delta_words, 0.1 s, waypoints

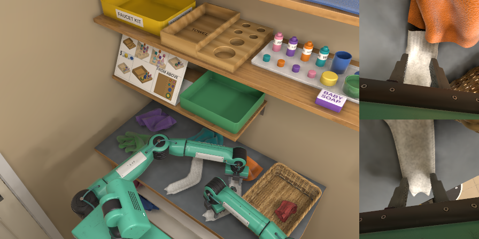R 113 1334 689, 0 100 -1, 48 -1 -88, 40. L 235 1327 847, 0 100 -1, 98 -1 -22, 40. Base. Camera 1362, -3 71 70, 100 4 0

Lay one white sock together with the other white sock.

R down 4 tipaway 0 L down 6 tipaway 1 B500500500
